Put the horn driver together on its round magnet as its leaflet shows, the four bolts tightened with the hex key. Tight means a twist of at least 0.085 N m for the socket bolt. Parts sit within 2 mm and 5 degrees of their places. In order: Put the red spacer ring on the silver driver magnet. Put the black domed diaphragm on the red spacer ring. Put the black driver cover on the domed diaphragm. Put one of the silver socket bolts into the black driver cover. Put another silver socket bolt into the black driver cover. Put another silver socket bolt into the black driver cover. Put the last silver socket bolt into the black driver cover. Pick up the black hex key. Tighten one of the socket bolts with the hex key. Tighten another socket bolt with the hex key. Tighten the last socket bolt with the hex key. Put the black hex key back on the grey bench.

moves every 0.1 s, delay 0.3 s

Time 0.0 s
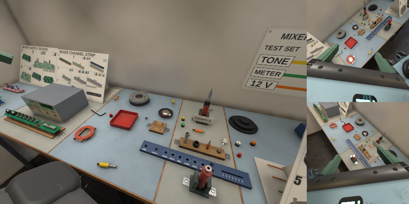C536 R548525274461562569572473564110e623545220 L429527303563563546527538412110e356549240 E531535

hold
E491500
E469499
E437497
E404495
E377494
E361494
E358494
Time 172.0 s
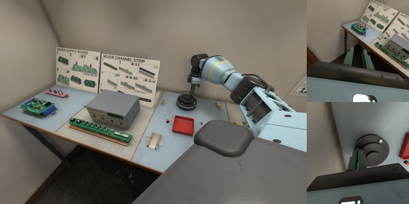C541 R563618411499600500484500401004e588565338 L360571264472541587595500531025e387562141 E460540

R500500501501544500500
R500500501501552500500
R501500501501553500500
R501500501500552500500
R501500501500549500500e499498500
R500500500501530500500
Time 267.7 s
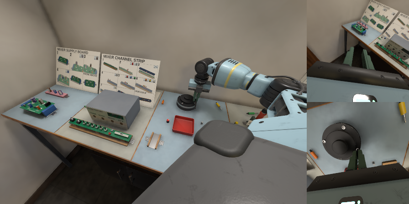C541 R564618391500600500595500469004e607561327 L360571264472541587595500531025e387562141 E460540

R500504500
hold
hold
hold
R500502500
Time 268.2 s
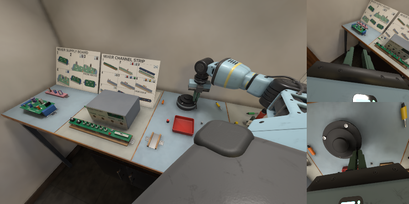C541 R564618391500600500598500478004e607561327 L360571264472541587595500531025e387562141 E460540

R500500500500499500500
R501499500500493500500
R502500500500487500500
R501501500500490500500
R500503500
R500503500
hold
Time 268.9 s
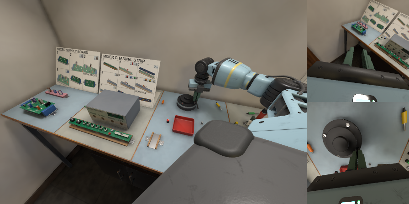C541 R564617391500600500599500489004e607561327 L360571264472541587595500531025e387562141 E460540

hold
hold
R499500500500522500500
R499500500500545501500e499498501
R499500500500553501500
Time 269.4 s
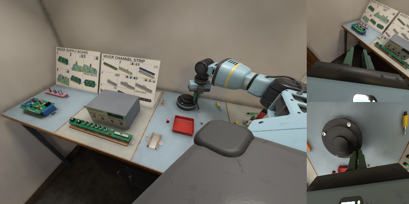C541 R564618391500600500600500492004e607561327 L360571264472541587595500531025e387562141 E460540

R499500500500554500500
R499500500501555500500
R499500501501554500500
R500500501500554500500
R500500501500554500500
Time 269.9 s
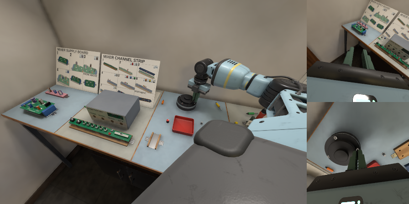C541 R563619392500600500560500420004e607561327 L359572264472541587595500531025e387562141 E460540

R500500501501554500500
R500500501501554500500
R501500500501553501500e501498500
R501500500501554501500
R501500500500554500500
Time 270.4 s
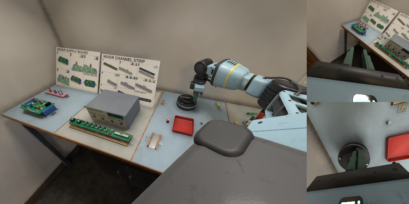C541 R563619392500600500463500407004e606562327 L359572264472541587595500531025e387562141 E460540

R501500500500554500500
R501500499500554500500
R501500499500554500500e500497501
R501500499500554500500
R501500498501554500500
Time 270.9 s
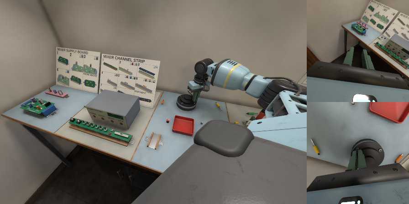C541 R564619393500600501401500483004e606562327 L359572264472541587595500531025e387562141 E460540

R501500498501553500500
R501500498500554501500
R501500498500554501500
R500500498501554500500
R500500497501554500500
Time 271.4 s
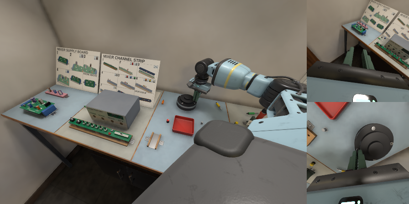C541 R565619392501600501434500575004e607561327 L360571264472541587595500531025e387562141 E460540

R500500498500553500500
R499500498500554501500
R499500498501550500500
R499500498500531500500
R500500499500511500500
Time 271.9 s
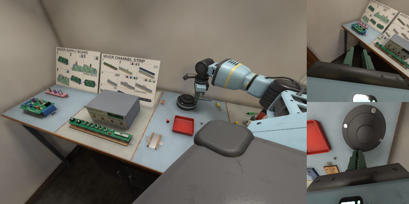C541 R565619392501600500530500595004e607562327 L360571264472541587595500531025e387562141 E460540

hold
hold
R500497499
R500494499499496500500
R500494500499477500500
R500498501499457500500
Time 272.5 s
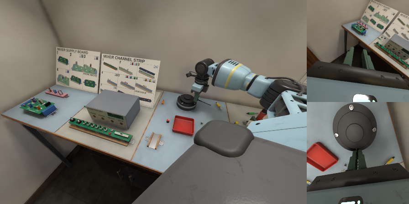C541 R565619391501600500564499577004e607562326 L360571264472541587595500531025e387562141 E460540

R501500502499448500500
R501500502499447500500
R500500502499447500500e500496500
R499500501499447500500
R499500501500446500500
